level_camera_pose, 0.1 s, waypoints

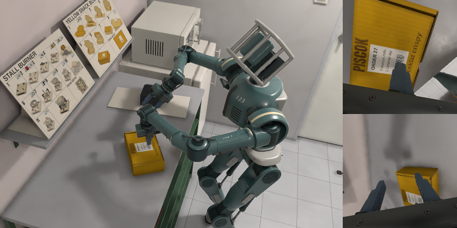R -58 1121 1391, -63 76 -16, 73 65 22, 60. L -52 1209 1224, 4 99 11, 96 -7 27, 0. Base. Camera 1308, 3 64 77, 100 -5 0
R485780598437576484573565522060 L487802556504599511596493527000 B500500500

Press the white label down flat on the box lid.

R486780598438577484574564521060 L488808556504599511596493527000
